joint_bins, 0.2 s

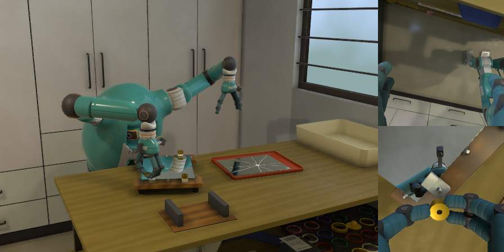R joints 130 67 -93 79 -73 87 -153, 608 -251 74, 1 -1 -100, 98 20 1, 16, tips 0 -20 129, 12 12 131, -12 13 131. L joints 127 137 -70 127 -61 109 -67, 270 450 171, -1 0 -100, 0 -100 0, 126, tips 0 75 145, 12 -74 147, -12 -74 147. Torso joints 340. Base. Camera 1829 -1001 640, -77 59 -26, 61 79 0

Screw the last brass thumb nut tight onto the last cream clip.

128 127 128 128 128 128 129 1 128 128 128 128 128 128 128 128 128 128 128 128 128 128 128 128 255 128 128 128 128 128 128 128 128 128 128 128 128 128
